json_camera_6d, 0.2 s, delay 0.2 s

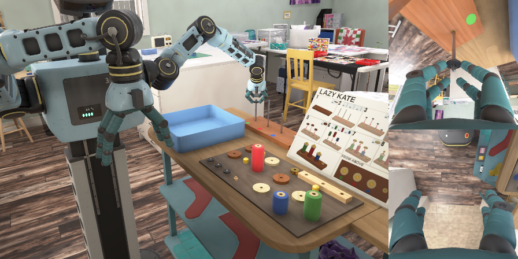R -116 33 614, 5 93 37, 85 -23 48, 112, tips 19 -66 131, 19 66 131, -19 66 131, -19 -66 131. L 309 -155 1540, 15 57 81, -98 -2 19, 22, tips 18 20 131, 19 -18 131, -19 -13 130, -19 14 130. Base. Camera 1408, -5 -93 -37
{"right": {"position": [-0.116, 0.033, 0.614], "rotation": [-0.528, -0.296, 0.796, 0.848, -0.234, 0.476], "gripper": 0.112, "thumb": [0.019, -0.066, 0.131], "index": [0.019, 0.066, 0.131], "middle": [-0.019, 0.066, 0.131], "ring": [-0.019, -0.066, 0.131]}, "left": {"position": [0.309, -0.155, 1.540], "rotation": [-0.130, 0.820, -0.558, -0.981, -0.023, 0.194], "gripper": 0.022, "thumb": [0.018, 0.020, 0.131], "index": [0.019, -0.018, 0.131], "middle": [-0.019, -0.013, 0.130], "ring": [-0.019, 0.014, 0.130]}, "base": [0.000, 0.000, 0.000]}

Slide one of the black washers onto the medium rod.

{"right": {"position": [-0.116, 0.033, 0.614], "rotation": [-0.528, -0.295, 0.796, 0.848, -0.234, 0.475], "gripper": 0.112, "thumb": [0.019, -0.066, 0.131], "index": [0.019, 0.066, 0.131], "middle": [-0.019, 0.066, 0.131], "ring": [-0.019, -0.066, 0.131]}, "left": {"position": [0.312, -0.086, 1.568], "rotation": [-0.131, 0.820, -0.557, -0.980, -0.024, 0.195], "gripper": 0.007, "thumb": [0.018, 0.015, 0.130], "index": [0.018, -0.010, 0.128], "middle": [-0.019, -0.010, 0.129], "ring": [-0.019, 0.011, 0.129]}, "base": [0.000, 0.000, 0.000]}
